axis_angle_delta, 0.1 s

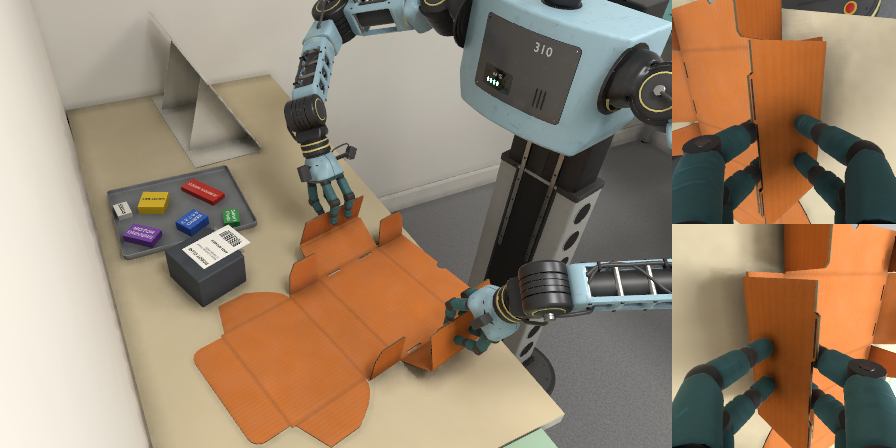R 386 -177 98, 0 50 -86, 1 86 50, 15, tips 18 -16 132, 19 15 131, -19 16 131, -19 -16 132. L 390 189 98, -1 -50 -86, 1 86 -50, 15, tips 19 16 131, 19 -16 132, -19 -15 131, -19 16 132. Base. Camera 966 541 858, -48 -59 -65, -79 61 3

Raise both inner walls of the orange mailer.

right position: 0.1 3.0 1.9; rotation: -1.00 -0.04 0.00 8.6; gripper: 1.1; thumb: 0.0 0.3 -0.1; index: 0.0 -0.1 0.0; middle: 0.0 -0.1 0.0; ring: 0.0 0.1 0.0
left position: 0.0 -3.1 1.8; rotation: 1.00 -0.01 0.00 8.7; gripper: 0.0; thumb: 0.0 -0.2 -0.1; index: 0.0 0.2 0.0; middle: 0.0 0.1 0.0; ring: 0.0 -0.3 -0.1
base: 0.0 0.0 0.0
